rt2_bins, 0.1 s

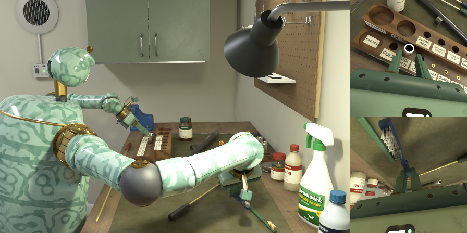R 490 -426 960, 28 55 -79, -95 28 -14, 12. L 548 296 980, 70 -19 -69, -26 -97 0, 33. Base. Camera -162 -1233 1397, 48 85 -20, 87 -50 -1

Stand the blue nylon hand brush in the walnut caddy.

0 130 147 134 118 112 142 255 128 128 128 128 128 128 179 128 128 128
